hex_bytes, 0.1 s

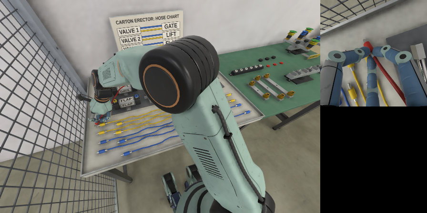R -312 517 311, -40 91 -14, 48 34 81, 8, tips 0 -16 145, 10 1 145, -9 1 145. Base. Head -17 53. Camera 553, 0 80 60, 100 0 0

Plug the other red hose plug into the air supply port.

8168137647EE8107A8FFA800800800800800800800800800800800800800800
